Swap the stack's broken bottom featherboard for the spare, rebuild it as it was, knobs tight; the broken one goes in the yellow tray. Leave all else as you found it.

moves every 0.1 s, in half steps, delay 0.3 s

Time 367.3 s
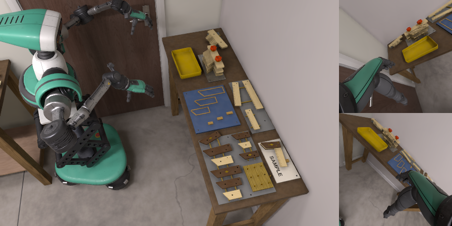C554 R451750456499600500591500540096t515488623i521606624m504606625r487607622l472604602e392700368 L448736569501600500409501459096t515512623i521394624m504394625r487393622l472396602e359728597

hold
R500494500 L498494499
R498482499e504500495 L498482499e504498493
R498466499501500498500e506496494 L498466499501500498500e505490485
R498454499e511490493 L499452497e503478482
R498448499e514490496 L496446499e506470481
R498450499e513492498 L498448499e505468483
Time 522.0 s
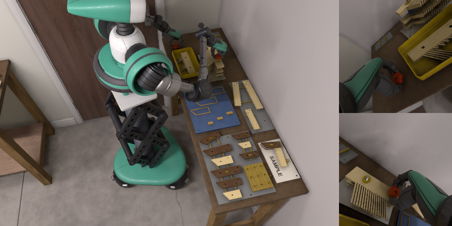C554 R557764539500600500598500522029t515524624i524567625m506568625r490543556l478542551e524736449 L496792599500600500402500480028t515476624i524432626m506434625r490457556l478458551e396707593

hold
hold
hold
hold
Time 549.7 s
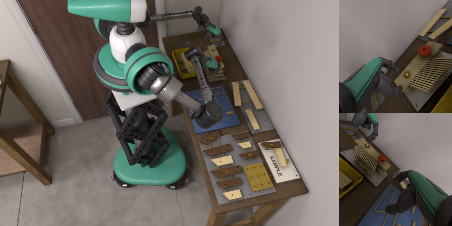C554 R540761504500600501591500541080t515499624i524594625m507595626r490540566l478539559e530727408 L552766570500600500400500509042t515481624i524425625m506425625r490460566l479461559e447729582

L558502516
L540500575
L495498597
L458498560
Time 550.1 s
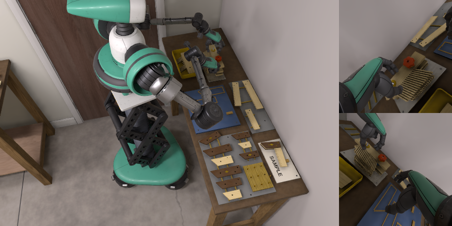C554 R540761503500600501591500541080t515499624i524594625m507595626r490540566l478539559e530727408 L554766556500600500400500508042t515481624i524425625m506425625r490460566l479461559e448731580

L440500486501498498500
L461498423
L505500401
L542500440
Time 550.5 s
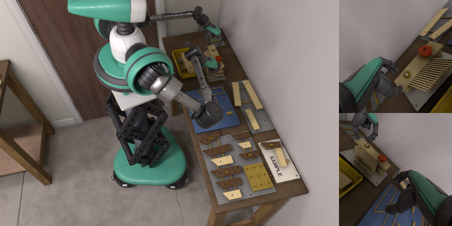C554 R540761504500600501591500541080t515499624i524594625m507595626r490540566l478539559e530728408 L552766570500600500400500508042t515481624i524425625m506425625r490460566l479461559e447729582

L558500516
L537500576500498500500
L495500599
L456498560
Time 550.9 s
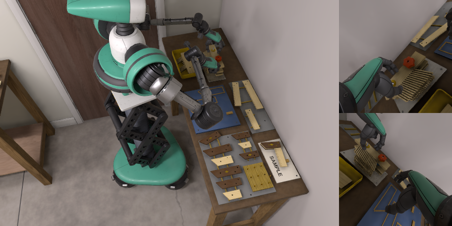C554 R540761503500600501591500541080t515499624i524594625m507595626r490540566l478539559e530728408 L554766556500600500400500507042t515481624i524425625m506425625r490460566l479461559e448732579

L440498484
L463498424500498500500
L507500402
L542500440e549504475
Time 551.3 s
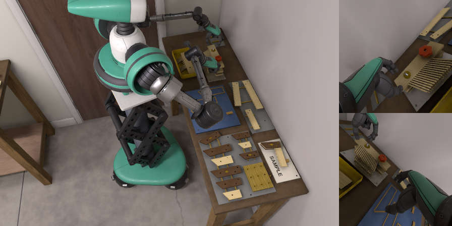C554 R540761504500600501591500541080t515499624i524594625m507595626r490540566l478539559e530728408 L552766570500600500400500506042t515481624i524425625m506425625r490460566l479461559e446729582

L558500516
L537500578
L493500598
L456498560500498500500
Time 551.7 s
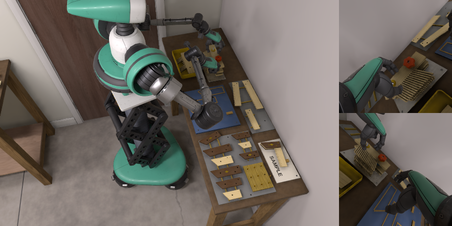C554 R540761503500600501591500541080t515499624i524594625m507595626r490540566l478539559e530728408 L554766556500600500400500505042t515481624i524425625m506425625r490460566l479461559e448732579

L441498482
L463498424
L507500402500498500500
L543500442
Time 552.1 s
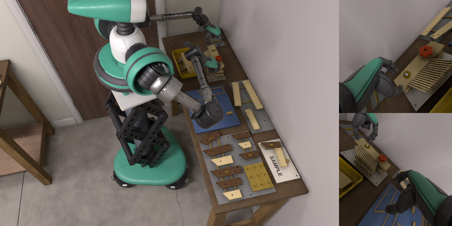C554 R540761504500600501591500541080t515499624i524594625m507595626r490540566l478539559e530728408 L552766570500600500400500505042t515481624i524425625m506425625r490460566l479461559e447729582

L557500518
L535500578
L491500598
L469498578
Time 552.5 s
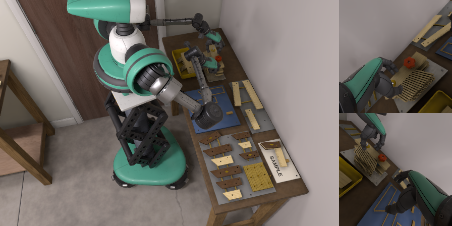C554 R540761503500600501591500541080t515499624i524594625m507595626r490540566l478539559e530728408 L554766556500600500400500504042t515481624i524425625m506425625r490460566l479461559e448732579

L477498539
hold
hold
hold
